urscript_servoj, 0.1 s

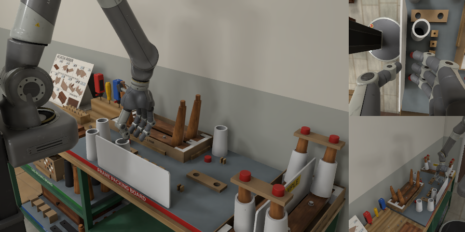R joints 6 15 -7 138 5 43 -43, 373 -31 1006, -11 16 -98, 99 10 -10, 22, tips 0 -24 176, 30 21 178, 0 21 178, -30 21 178. Torso joints 857. Base. Camera -206 -923 1515, 60 70 -39, 75 -66 0
servoj([0.1116, 0.2545, -0.1151, 2.4076, 0.0817, 0.7512, -0.7422])
rq_move(218)
set_thumb([0.000, -0.024, 0.176])
set_index([0.030, 0.021, 0.178])
set_middle([0.000, 0.021, 0.178])
set_ring([-0.030, 0.021, 0.178])
set_torso([0.857])
set_base([0.000, 0.000, 0.0000])

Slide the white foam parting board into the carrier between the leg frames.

servoj([0.1410, 0.2826, -0.1213, 2.4429, 0.0851, 0.7102, -0.7877])
set_middle([0.000, 0.022, 0.178])
set_base([0.000, 0.000, -0.0002])
